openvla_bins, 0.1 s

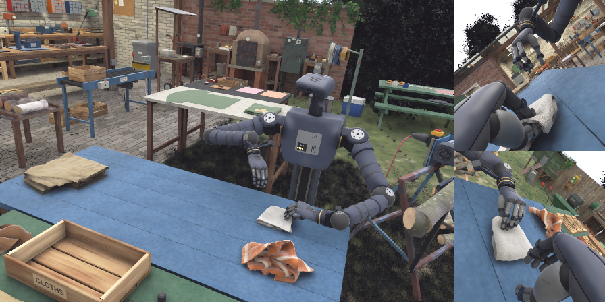R 157 150 1544, -2 98 19, 30 19 -93, 35, tips 15 22 124, 21 72 125, 4 72 125, -13 72 121, -28 74 109. L 272 285 1451, -63 51 59, 57 82 -10, 2, tips 16 -35 125, 22 -52 126, 5 -52 126, -13 -48 122, -28 -49 109. Base. Camera 1621, 9 -92 -38

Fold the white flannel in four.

128 128 128 128 128 128 92 128 128 128 128 128 128 128 128 128 128 128 128 128 128 128 127 125 127 128 128 128 0 128 128 128 128 128 128 128 128 128 128 128 128 128 128 128 128 128 128
